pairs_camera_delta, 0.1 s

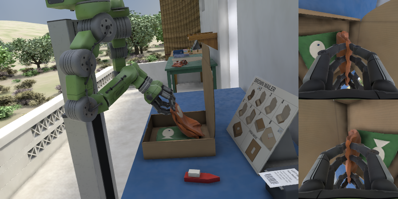R 106 45 1208, 78 62 9, -62 74 28, 2, tips 19 -8 148, 18 10 146, -18 10 146, -18 -8 147. L 117 14 1315, 78 62 9, 62 -74 -28, 2, tips 18 7 147, 18 -11 147, -18 -8 146, -18 9 147. Base. Camera 544, -12 -96 -26

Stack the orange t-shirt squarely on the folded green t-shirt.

R: position x=-1 y=-1 z=+0 rotation rx=+0.0 ry=+0.0 rz=-0.1 grip=-2 thumb thumb_x=+0 thumb_y=+31 thumb_z=-20 index index_x=+0 index_y=-39 index_z=-25 middle middle_x=+0 middle_y=-38 middle_z=-25 ring ring_x=+0 ring_y=+39 ring_z=-28 | L: position x=-1 y=+0 z=+0 rotation rx=+0.0 ry=+0.0 rz=-0.1 grip=-2 thumb thumb_x=+0 thumb_y=-28 thumb_z=-18 index index_x=+0 index_y=+40 index_z=-27 middle middle_x=+0 middle_y=+38 middle_z=-27 ring ring_x=+0 ring_y=-38 ring_z=-26
